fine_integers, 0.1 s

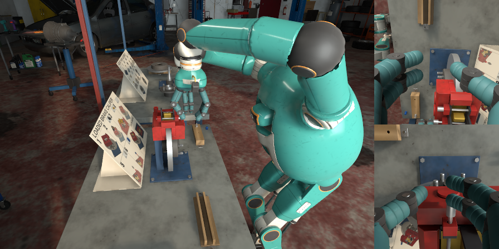R 446 -75 270, -6 0 -100, -5 100 0, 20, tips 0 -19 146, 12 18 147, -12 18 147. L 459 169 363, 1 0 -100, 100 1 1, 30, tips 0 24 145, 12 -23 147, -12 -23 147. Base. Camera 525 795 686, -8 -87 -49, -100 9 -1
44569,-7460,27043,803,-30800,-52,1975,0,-1890,14570,1152,1811,14661,-1151,1778,14668,45893,16905,36346,22107,22226,55,2967,0,2391,14516,1151,-2280,14668,-1152,-2290,14671,0,0,0

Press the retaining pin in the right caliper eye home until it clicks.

45925,-7455,27039,647,-30893,-64,1987,0,-1902,14568,1151,1823,14656,-1152,1789,14708,46022,16909,36291,22112,22231,39,2989,0,2401,14514,1152,-2329,14662,-1152,-2338,14665,1,-1,0
